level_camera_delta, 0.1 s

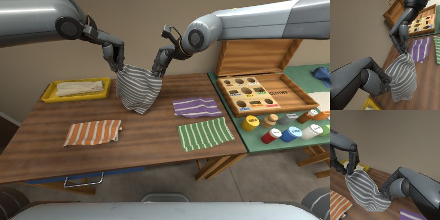R -35 300 423, -51 84 -18, -20 8 98, 0, tips 16 45 124, 24 56 126, 6 48 125, -13 47 121. L -175 271 416, -4 100 -6, -52 -7 -85, 0, tips 15 -34 124, 24 -50 125, 6 -50 126, -13 -48 121. Base. Head 0 52. Camera 1415, 0 79 62, 100 0 0

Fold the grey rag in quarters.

R505494505501501487500t505532486i498479491m500491495r500500500 L500505501498488501500t505468486i499519491m500511494r500500500 B500500500 E501500
